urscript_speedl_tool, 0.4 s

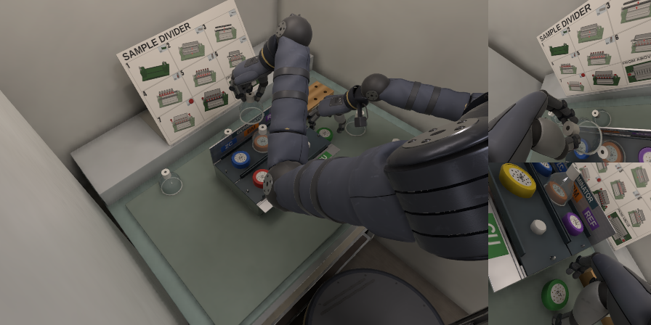R 216 776 719, 4 99 13, -95 0 32, 68, tips 15 5 125, 24 88 126, 6 89 126, -10 40 66, -22 39 59. L -19 567 648, -1 100 0, 96 0 -29, 16, tips 15 -31 124, 24 -61 126, 6 -63 125, -10 -43 56, -22 -42 51. Base. Camera 836, -5 80 60, 100 6 0

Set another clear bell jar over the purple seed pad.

speedl(in_tool([0.000, 0.000, 0.000, 0.00, 0.00, 0.00]), a=5) # right
rq_move(74) # right
set_thumb([0.000, 0.000, 0.000]) # right
set_index([0.000, 0.000, 0.000]) # right
set_middle([0.000, 0.000, 0.000]) # right
set_ring([0.000, 0.000, 0.000]) # right
set_little([0.000, 0.000, 0.000]) # right
speedl(in_tool([0.141, 0.145, 0.092, -0.01, 0.00, 0.08]), a=5) # left
rq_move(251) # left
set_thumb([0.000, 0.000, 0.000]) # left
set_index([0.000, 0.000, 0.000]) # left
set_middle([0.000, 0.000, 0.000]) # left
set_ring([0.000, 0.000, 0.000]) # left
set_little([0.000, 0.000, 0.000]) # left
set_base([0.000, 0.000, 0.000])
